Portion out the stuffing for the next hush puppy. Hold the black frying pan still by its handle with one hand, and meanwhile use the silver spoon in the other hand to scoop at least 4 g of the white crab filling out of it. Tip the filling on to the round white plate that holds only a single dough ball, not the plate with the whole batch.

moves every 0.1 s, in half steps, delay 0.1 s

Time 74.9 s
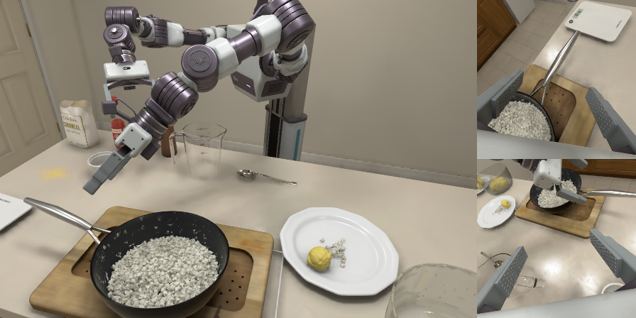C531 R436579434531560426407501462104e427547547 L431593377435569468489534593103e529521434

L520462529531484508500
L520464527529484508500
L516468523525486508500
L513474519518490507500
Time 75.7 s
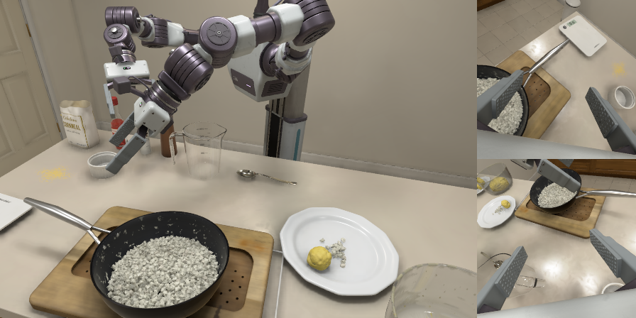C531 R436579434531560426407501462104e427547547 L437581384432571480472500596103e539518435

hold
L502498504500500500500
hold
hold
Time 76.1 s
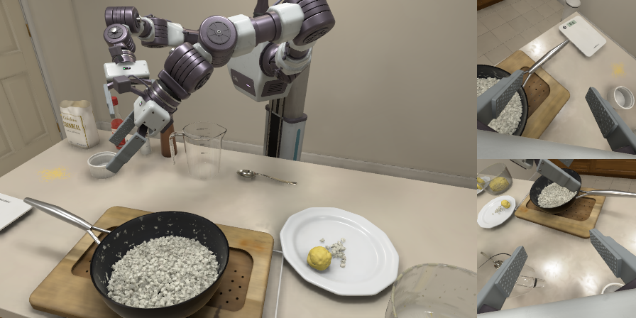C531 R436579434531560426407501462104e427547547 L437581385432571480472500596103e539518435

hold
hold
hold
hold
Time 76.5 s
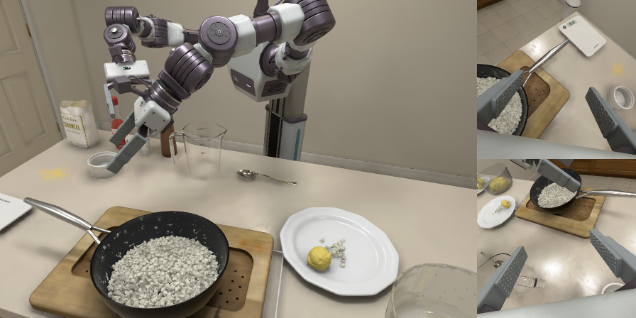C531 R436579434531560426407501462104e427547547 L437581385432571480472500596103e539518435

done
